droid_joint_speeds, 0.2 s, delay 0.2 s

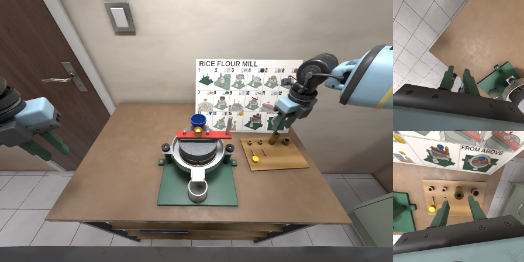R joints 132 48 -114 90 -78 80 19, 550 -314 109, 0 0 -100, 33 -94 0, 45. L joints 149 72 -108 126 -73 96 84, 372 335 202, 0 0 -100, 52 -86 0, 24. Torso joints 428. Base. Head 0 47. Camera 182 0 477, 68 0 -73, 0 -100 0

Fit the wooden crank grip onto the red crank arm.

[-0.06, 0.00, -0.01, 0.00, -0.04, -0.06, 0.00, 0.59, 0.00, 0.00, 0.00, 0.00, 0.00, 0.00, 0.00, 0.78, 0.000, 0.000, 0.000, 0.00, 0.00, 0.00]
